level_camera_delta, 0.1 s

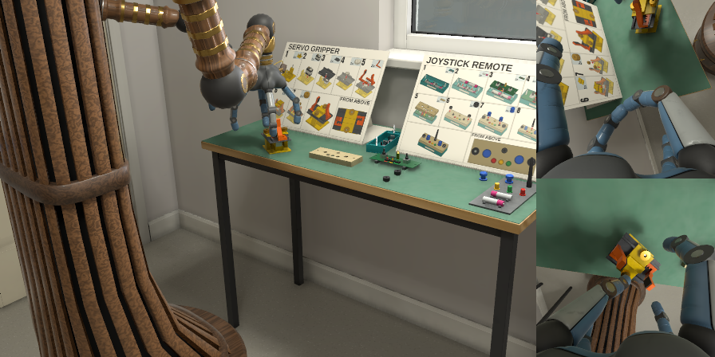R -36 538 1812, 0 100 0, 21 0 -98, 75, tips 0 0 178, 95 1 179, 0 95 179, -94 0 179. L -128 481 2054, 57 79 -23, -38 0 -92, 0, tips 0 8 162, 131 0 169, 0 -8 162, -131 0 169. Base. Camera 629, -2 37 93, 100 6 0

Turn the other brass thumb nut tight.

R500502500499458499500t500500500i500500500m500499501r500500500 L500500500t500499499i500500500m500503498r500500500
